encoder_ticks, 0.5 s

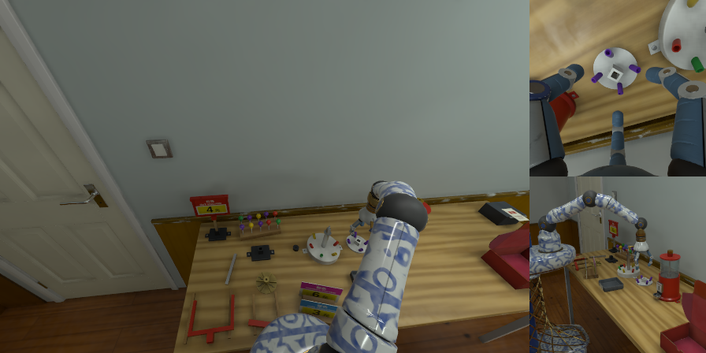R joints 43 57 7 67 -9 57 -68, 520 -374 121, -1 -2 -100, 83 56 -1, 85, tips 0 -55 147, 41 24 147, -41 24 147. Torso joints 586. Base. Camera 27 141 846, 80 -9 -59, -12 -99 0
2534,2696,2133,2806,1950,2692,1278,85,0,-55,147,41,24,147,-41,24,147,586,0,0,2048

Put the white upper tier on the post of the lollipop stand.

2530,2783,2130,2710,1947,2694,1272,50,0,-36,146,28,16,146,-28,16,146,586,0,0,2048
